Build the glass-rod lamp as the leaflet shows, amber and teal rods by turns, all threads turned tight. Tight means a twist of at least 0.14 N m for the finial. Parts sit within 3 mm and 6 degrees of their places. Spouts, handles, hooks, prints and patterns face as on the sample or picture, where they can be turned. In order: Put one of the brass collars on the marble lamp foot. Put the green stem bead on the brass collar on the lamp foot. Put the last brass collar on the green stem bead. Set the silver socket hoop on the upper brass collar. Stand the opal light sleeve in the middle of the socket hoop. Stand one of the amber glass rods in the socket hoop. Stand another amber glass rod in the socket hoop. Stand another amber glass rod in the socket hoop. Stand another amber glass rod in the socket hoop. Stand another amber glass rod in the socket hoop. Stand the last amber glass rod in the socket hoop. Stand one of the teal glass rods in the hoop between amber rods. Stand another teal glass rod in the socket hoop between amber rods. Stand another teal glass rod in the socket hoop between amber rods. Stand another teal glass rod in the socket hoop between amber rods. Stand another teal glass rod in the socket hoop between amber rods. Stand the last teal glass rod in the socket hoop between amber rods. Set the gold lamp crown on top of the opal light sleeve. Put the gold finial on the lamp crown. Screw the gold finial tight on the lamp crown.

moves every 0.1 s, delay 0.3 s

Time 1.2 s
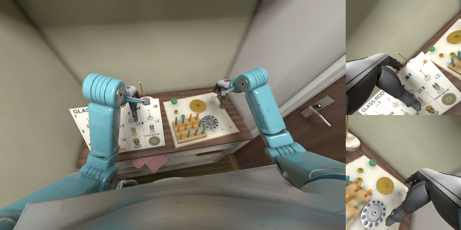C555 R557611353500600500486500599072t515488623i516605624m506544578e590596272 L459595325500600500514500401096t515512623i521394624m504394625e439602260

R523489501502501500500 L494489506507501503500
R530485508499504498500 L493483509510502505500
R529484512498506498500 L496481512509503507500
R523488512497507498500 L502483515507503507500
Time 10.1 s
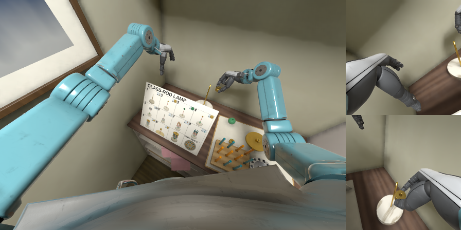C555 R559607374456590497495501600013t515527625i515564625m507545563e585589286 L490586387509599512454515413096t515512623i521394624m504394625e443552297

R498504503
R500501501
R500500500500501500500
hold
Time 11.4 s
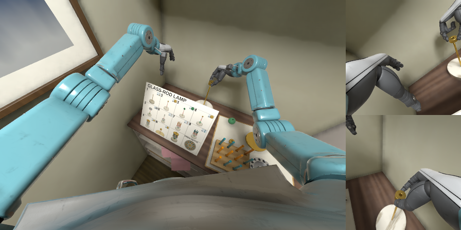C555 R554608382454589499497500600013t515527625i515564625m507545563e580588290 L490586387510599512454515413096t515512623i521394624m504394625e443552297

R500505500
R500505500
R500505500
R500506500
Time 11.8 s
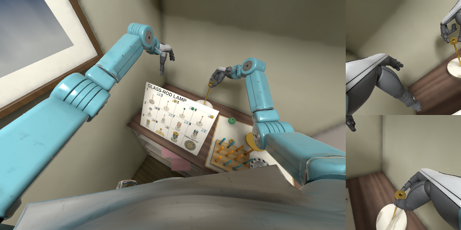C555 R554611382454589499497500600013t515527625i515564625m507545563e580589289 L490586387510599512454515413096t515512623i521394624m504394625e443552297

R500504500
hold
hold
R500507500
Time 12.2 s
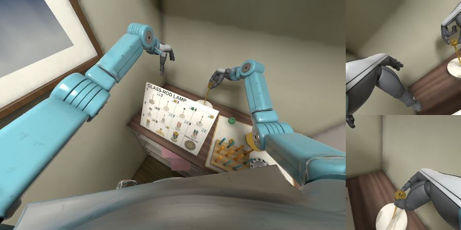C555 R554613382454589499497500600013t515527625i515564625m507545563e580589289 L490586387510599512454515413096t515512623i521394624m504394625e443552297

R500516500
R500527500
R500535500
R500539500
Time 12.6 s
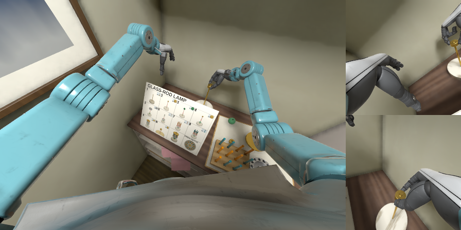C555 R554616382454589499497500600013t515527625i515564625m507545563e580590288 L490586387510599512454515413096t515512623i521394624m504394625e443552297

R500540500500500500500
R500540499
R500540499
R500540500
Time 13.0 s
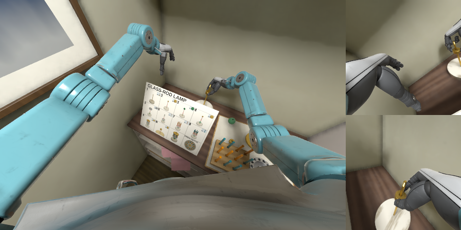C555 R554631382454589498497500600013t515527625i515564625m507545563e577592287 L490586387510599512454515413096t515512623i521394624m504394625e443552297

R500540500
R500536500
R500531501t502510497i502490497
R501522501t501503499i501497499
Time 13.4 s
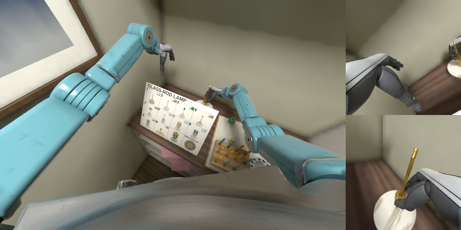C555 R554649382454589498497500600012t515527625i515564625m507545563e573591290 L490586387509599512454515413096t515512623i521394624m504394625e443552297

R500513500t500499500i500501500
R499506499t500499500
Rt500498500i500501500
Rt500498500i500502500
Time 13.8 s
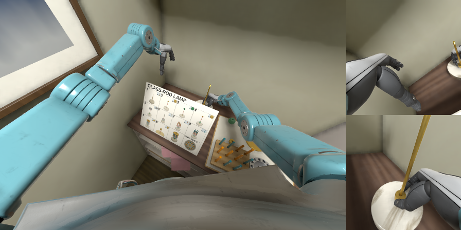C555 R554660382454589498497500600014t515527624i515565625m507545563e570582298 L490586387509599512454515413096t515512623i521394624m504394625e443552297

Rt500495500i500505500m500500502
Rt500495500i500507500m500499506
Ri500505500m500498507
Ri500502500m500499507
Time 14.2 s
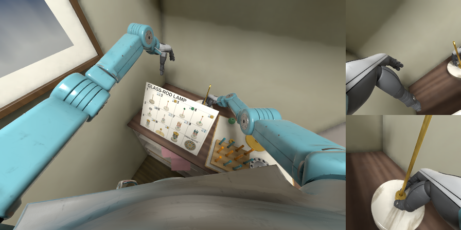C555 R554661382454589499497500600017t515524625i515568625m507545563e569582299 L490586387510599512454515413096t515512623i521394624m504394625e443552297

R502499500m500500505
R507493501m500501504
R512485499t500498500i500501500
R523481493t500493500i500507500 L500500500
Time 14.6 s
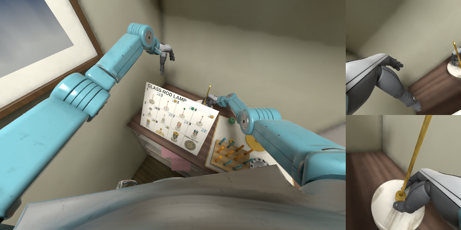C555 R554661382454589499497500600023t515520624i515574625m507543571e570582299 L490586387510599512454515413096t515512623i521394624m504394625e443552297

R535480486t500490500i500510500
R544485480
R547492477
R548498475
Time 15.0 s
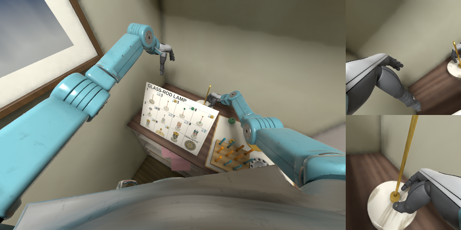C555 R562655380454589499497500600030t515516625i515578625m507544574e578590289 L490586387510599512454515413096t515512623i521394624m504394625e443552297

R548502474500500500500
R547504473
R547505473500501499500
R544507473500502498500
